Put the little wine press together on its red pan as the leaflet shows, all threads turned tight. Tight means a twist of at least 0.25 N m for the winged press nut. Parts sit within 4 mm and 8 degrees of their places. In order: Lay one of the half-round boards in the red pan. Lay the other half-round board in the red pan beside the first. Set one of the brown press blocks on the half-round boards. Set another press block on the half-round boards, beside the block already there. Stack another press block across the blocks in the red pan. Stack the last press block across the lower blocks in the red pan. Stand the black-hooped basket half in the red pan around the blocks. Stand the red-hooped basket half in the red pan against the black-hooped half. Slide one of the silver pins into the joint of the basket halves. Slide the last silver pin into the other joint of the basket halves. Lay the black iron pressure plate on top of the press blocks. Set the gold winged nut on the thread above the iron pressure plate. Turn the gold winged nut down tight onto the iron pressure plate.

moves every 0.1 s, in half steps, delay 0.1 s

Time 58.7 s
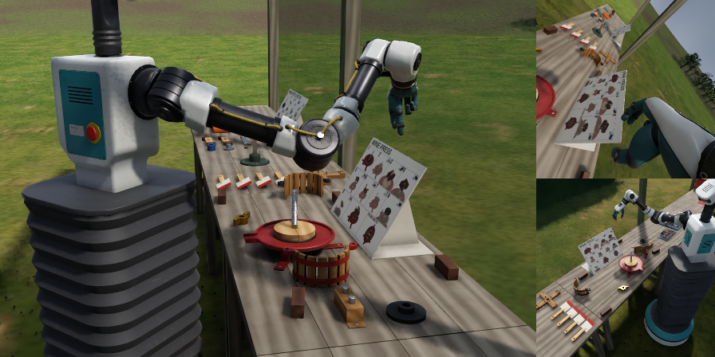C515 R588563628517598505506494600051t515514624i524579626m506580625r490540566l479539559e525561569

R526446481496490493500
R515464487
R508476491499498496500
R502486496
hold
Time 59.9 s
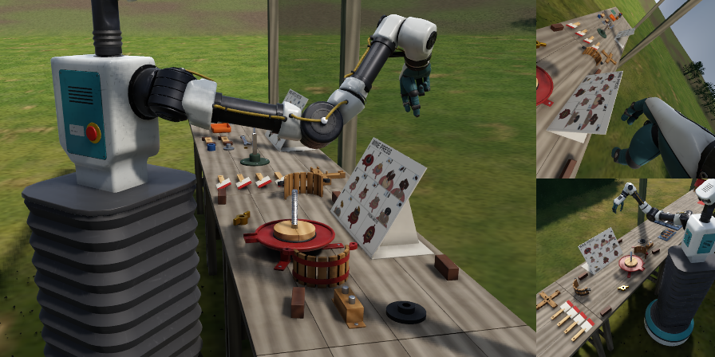C515 R593554625521598504501496600051t515514624i524579626m506580625r490540566l479539559e527555576

hold
Ri500501500
Rt499494501i500508499m500503500r500500501
Rt499478499i500525495m500517498r499502516l501499507
Rt500461491i498539488m499531494r497524541l499506528
Rt500460484i497538485m498539488r496566545l494539544
Rt500471482i498526486m498533485r497581524l490579522
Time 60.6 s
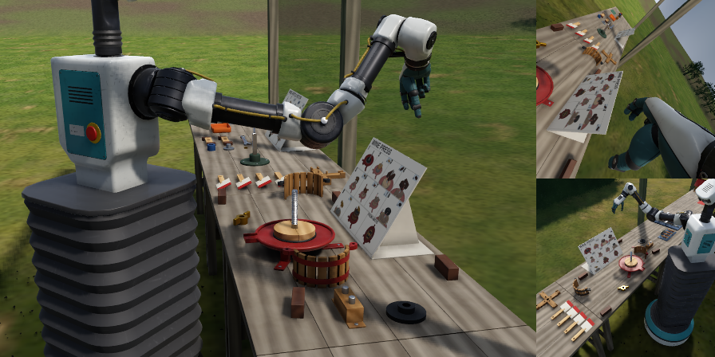C515 R593554625521598504501496600096t515485621i523611618m506603622r488550597l479540579e527555576

Rt499487489r500561500l490575498
Rt500496495m499509494r502528491l495545482
Rt501499499m500503498r501513492l500515487
Rt501499499r500508495l502506493 B500499500
B502493498
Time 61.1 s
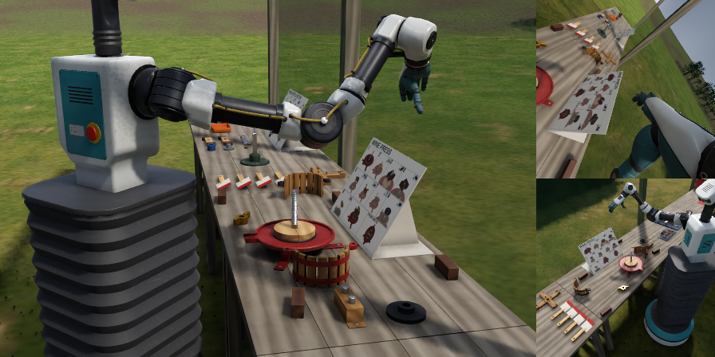C515 R593554625521598504501496600096t515464607i521630607m504630608r488628606l468623587e527555576

B504482495
B506474493
B505474493
B504483496
R490492503
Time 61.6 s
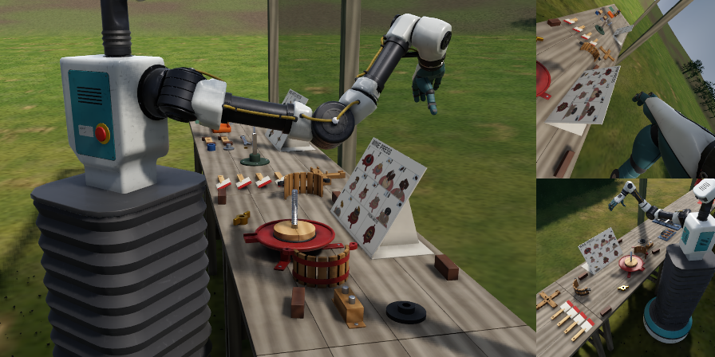C515 R605555616520598504503495600096t515464606i521630607m504630608r487631604l470624585e536555570

hold
hold
hold
hold
hold
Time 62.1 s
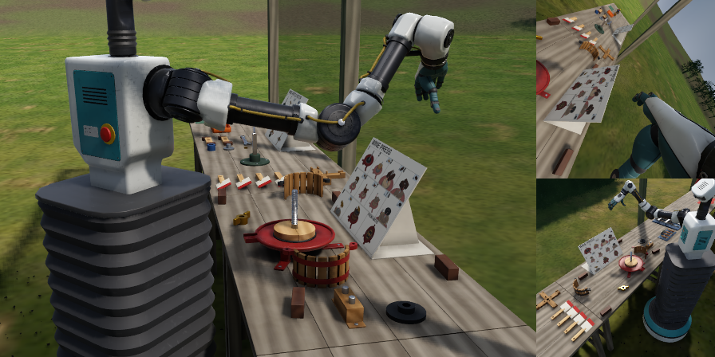C515 R602553618521598503503496600096t515464606i521630607m504630608r487631604l470624585e536555570

hold
hold
hold
hold
R494496500
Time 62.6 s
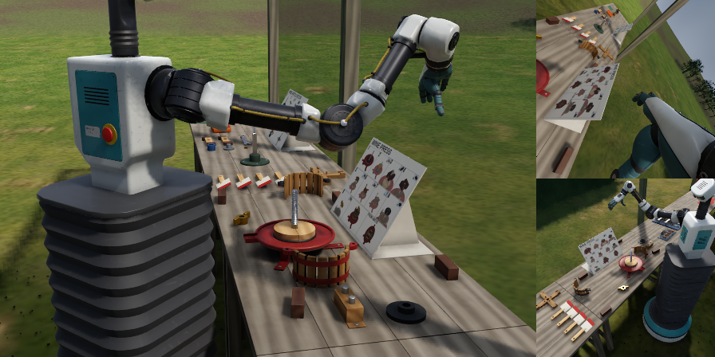C515 R604554617521598504503496600096t515464606i521630607m504630608r487631604l470624585e536555570

R497506497e502506499
R499518498e502518499
R497534500e502534499
R497542500e502544496
R496554498e501552492
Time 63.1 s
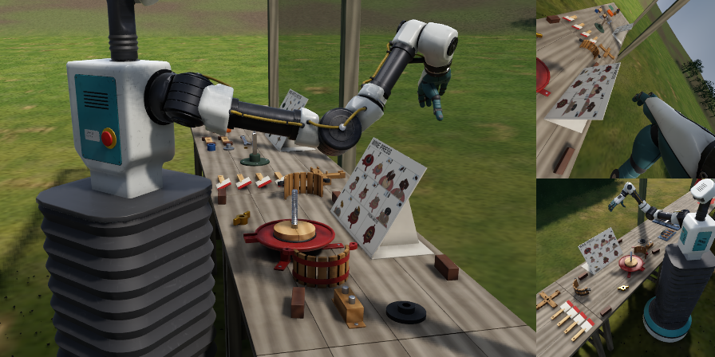C515 R604560617521598504503496600096t515464606i521630607m504630608r487631604l470624585e536561569

R494550500e502550493
R494542500500500500500e503546497
R496536498e504542499
R496536498e504542499
R497538500e503544497
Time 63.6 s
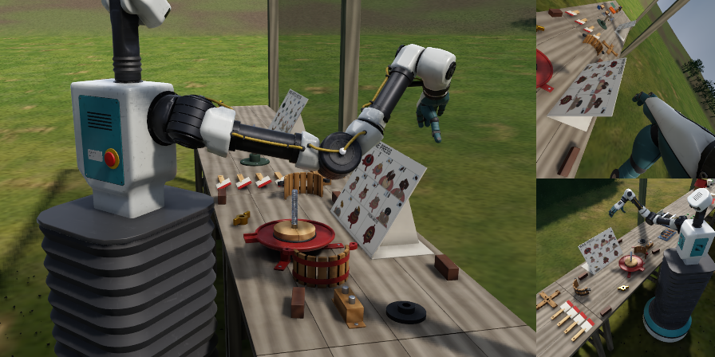C515 R604573617521598503503496600096t515464606i521630607m504630608r487631604l470624585e537574568

R496542501e503546495
R494540500e505544496
R496538498e505544496
R496540498e505546493
R496540498e505546493
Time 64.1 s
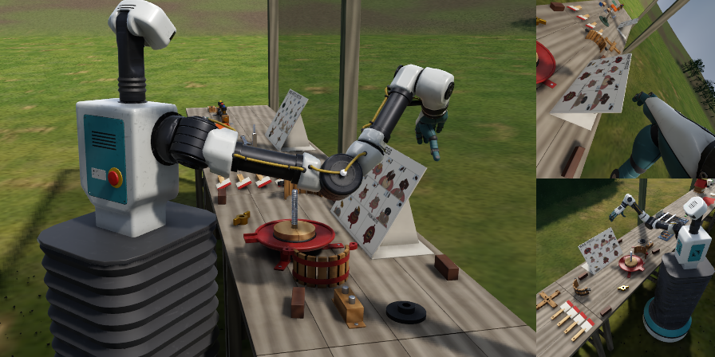C515 R604585617521598503503496600096t515464606i521630607m504630608r487631604l470624585e538587567

R496528498e507540499
R496512498e505524503
R496500498
hold
R496496498
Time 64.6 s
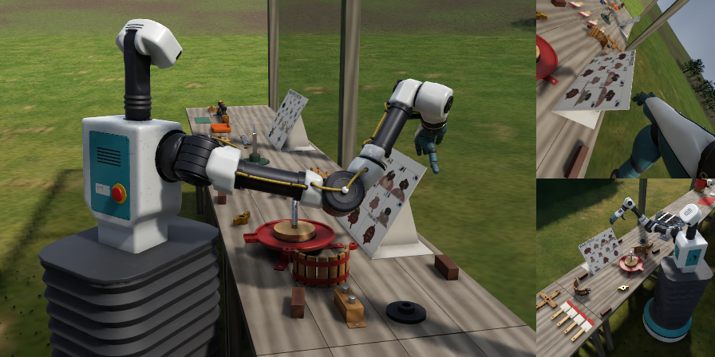C515 R604590617521598504503496600096t515464606i521630607m504630608r487631604l470624585e539592567

hold
hold
R505502496499498498500t500504504i500497502m500497502r500495505l501498503
R512506490499494496500t500504503i500498502m500499501
R524524479499490493500t500503503i500496504m500496504r500496503
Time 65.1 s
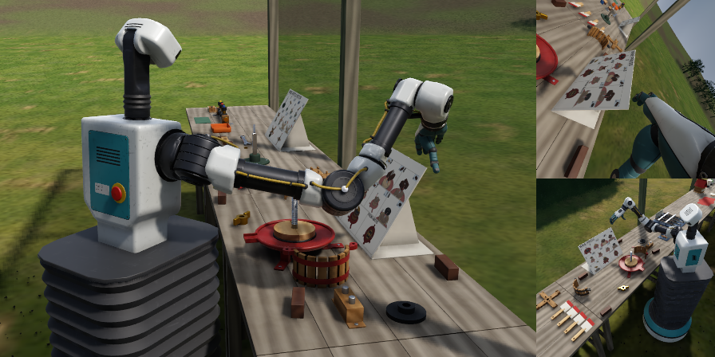C515 R605591617521598503502496600096t515465608i521628608m504629609r487628607l470623586e539592567

R533544474497488490500t500502501i500499501m500499500r500499501
R538566471497488490500t500507505i500495502m500497501
R536580472497488490500t500500501i500498501m500499500
R529590478496490493500t500503502i500496503m500498502
R518594485498492494500t500497498i500501500m500499501
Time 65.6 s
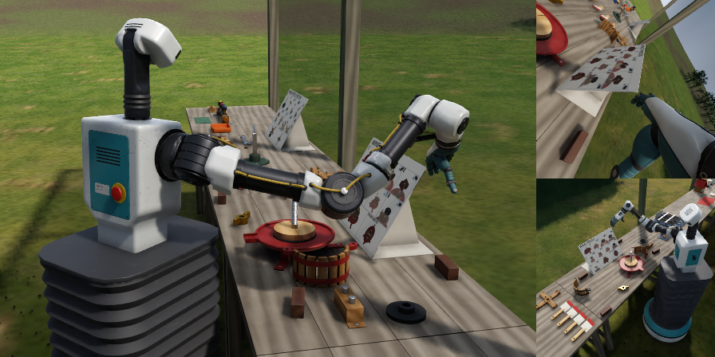C515 R615606610528596504491499600096t515470612i521624611m504626611r487626609l471621588e538595563

R506596492499496496500t500502502i500501500m500501500
R499596496t500508505i500497501m500499500
R496600498t500501500i500499500m500501500
R496598501t500496497i500501499m500500501
R496590501
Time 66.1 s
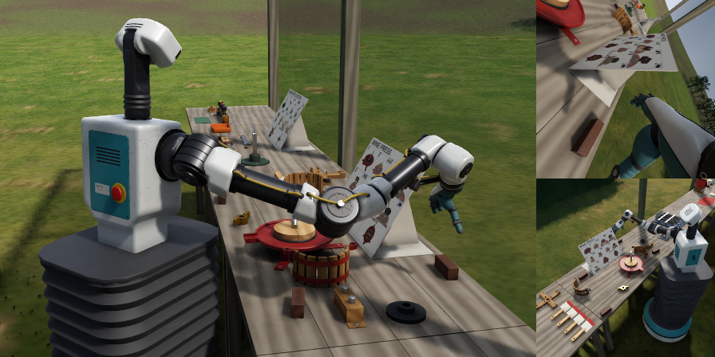C515 R617632608530595504489500599096t515473614i521622612m504626612r487626609l471621588e534604557

R494576500
R494556500i500501500
R494538500
R497520500
R496510498
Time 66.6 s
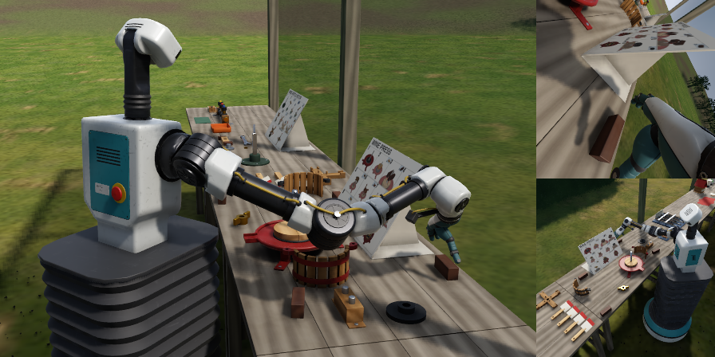C515 R617649609530595504489500599096t515468611i521625611m504626613r487626609l471621588e532608558

hold
hold
R497496500
hold
hold
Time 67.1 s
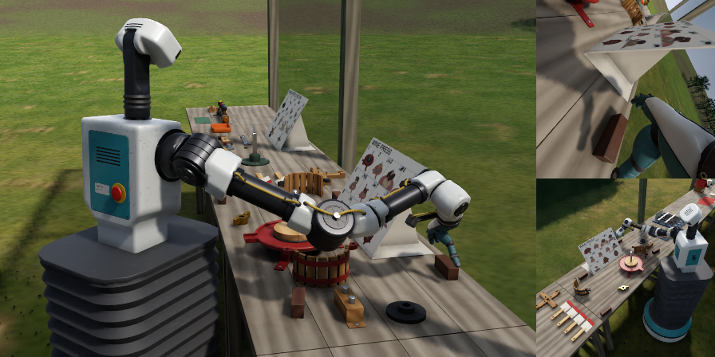C515 R617650609530595504489500599096t515468611i521625611m504626613r487626609l471621588e532609558

R496506498t500503503i500494505m500494505r500493505l501496505
R496518498t500509507i500488509m500488509r500487509l501490509
R496524498t500511507i500487509m500487509r500487509l501489510
R497520500t500509505i500486508m500487508r500488508l500488509
R496510498499500498500i500487506m500487505r500488505l500486508
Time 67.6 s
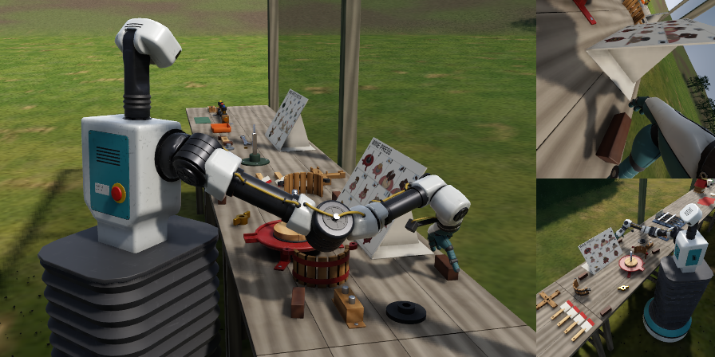C515 R617655609530595504489500599096t515477617i521613620m504614622r487614618l472610599e532610560

R496500498t500503502i500488504m500487503r500487503l500488507
Rt500505503i500490502m500488501r500488501l500490505
Rt500507504i500488501m500488500r500488500l500496502
Rt500512504i500495500m500496500r500496500
Rt500513503i500496500m500496500r500496500
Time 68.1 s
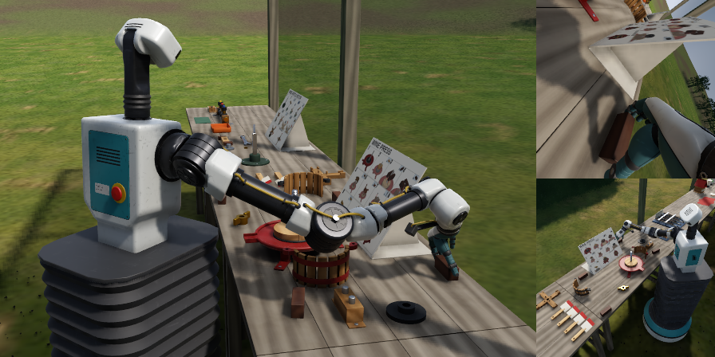C515 R617656608531595503489500599093t515486622i521594626m504594625r488594622l472593608e531610560

Rt500504501i500501500m500499500r500495500l500498501
Rt500505502i500495501m500496500
Rt500509502i500490501m500493499
R497488500t500515504i500488501m500493500
R497478500i500490501
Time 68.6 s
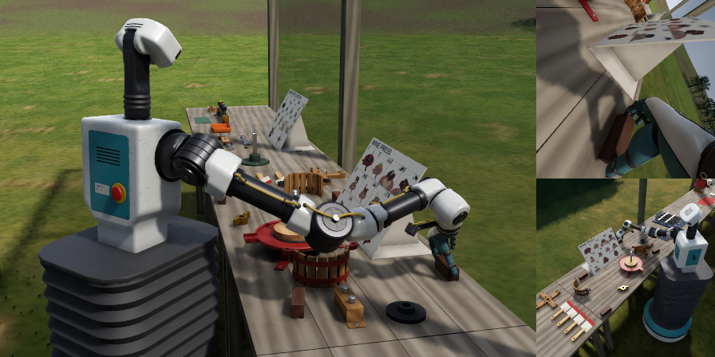C515 R617656609531595503489500599088t515490624i521593626m504593625r488589622l472591609e532610560

R496460498t500518504i499488500m500491500r500497500l500497500
R496448498
R496446498
R496452501m500492499
R494464500
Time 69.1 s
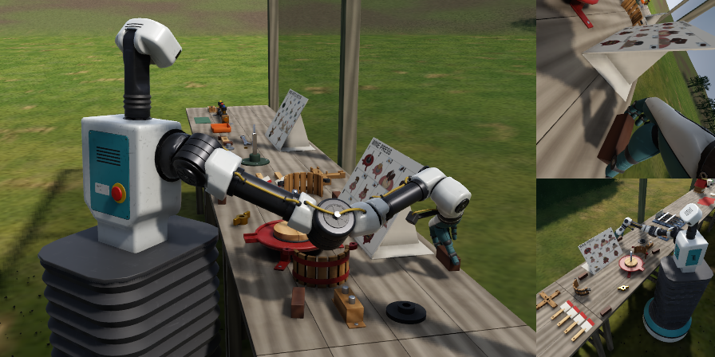C515 R617646608531595503489500599088t515490624i521593625m504593626r488586622l472587609e533607558

R496474498
hold
hold
hold
R496492501
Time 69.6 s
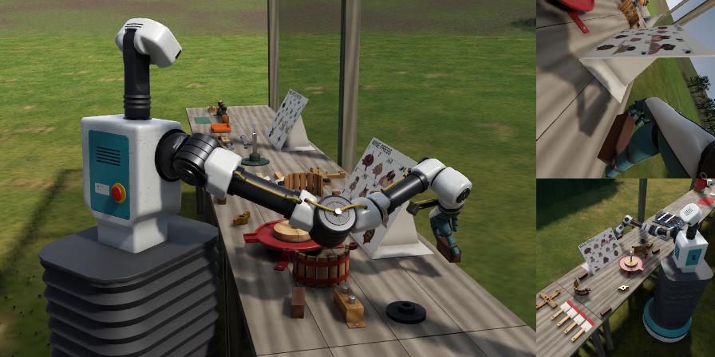C515 R617642608531595503489500599088t515490624i521593625m504593625r488586622l472587609e533606557

R496480501e501486507
R497466500502500499500t499518504e499470508
R496450498e498456510
R493444498e499452511
R494440500e500450513
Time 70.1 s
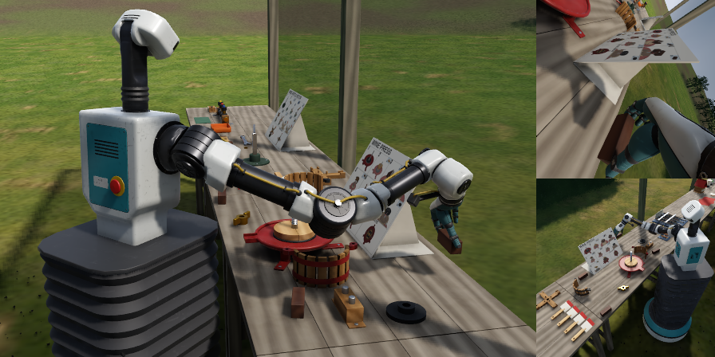C515 R617633608531595504489500599088t515489623i521592625m504593625r488586622l472587609e533598558

R497448500e499452514
R497454500e499454514
R496460498e499456511
R494458500e498456510
R494456500e498454510
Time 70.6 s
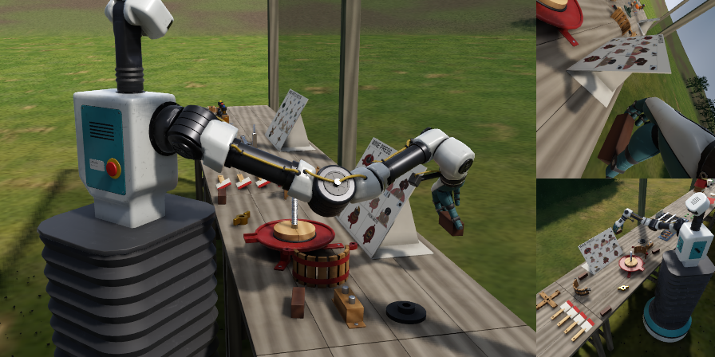C515 R617622609531595504488500599088t515490623i521592625m504593625r488586622l472587609e532587560

R496452498e499450511
R496452498e501450510
R494456500e501452510
R494456500t499517504m500492500e501452510
R494456500e501450510
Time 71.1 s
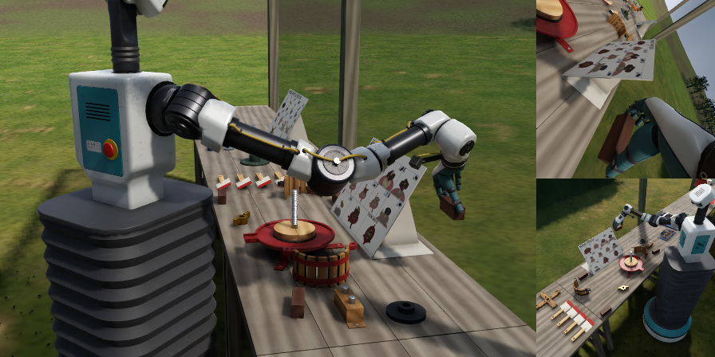C515 R617611609531595504488500599088t515489623i521592625m504593625r488586622l472587609e532575561

R496462498e499452508
R496476498e498468510
hold
hold
hold
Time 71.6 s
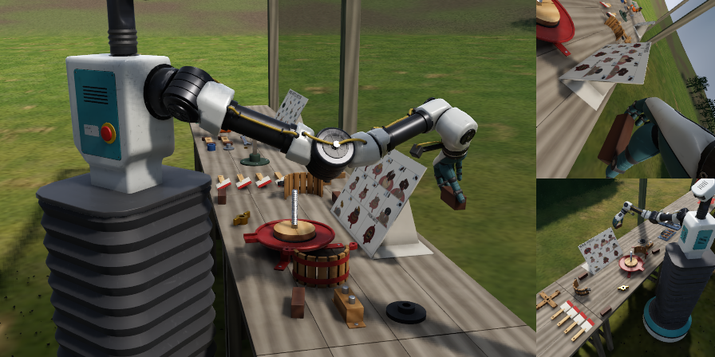C515 R617607608531595504489500599088t514489623i521592625m504593625r488586622l472587609e531568562

R494490500500500500500
R494492500
B500501499
B500507497
B500518492
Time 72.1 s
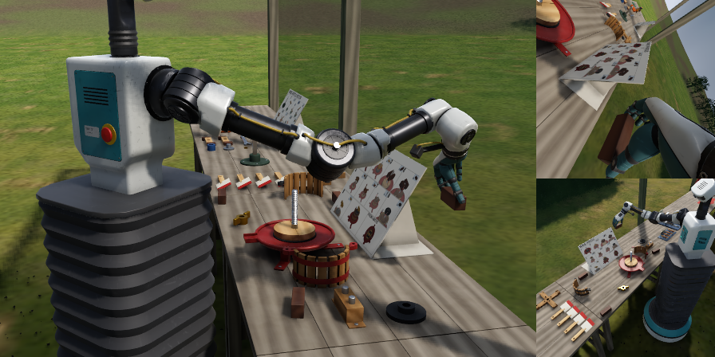C515 R617607608531595504489500599088t514489623i521592625m504593625r488586622l472587609e531569562

B499530487
B499541482
B500550479
B500558475
B500564472
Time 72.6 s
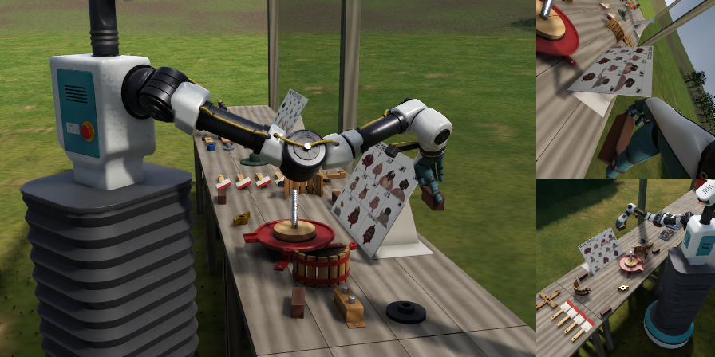C515 R599606608531595501495500600088t514489623i521592625m504593625r488586622l472587609e510569567

Rt500516504 B500567471
B500568470
B500568470
B500565471
B500561473
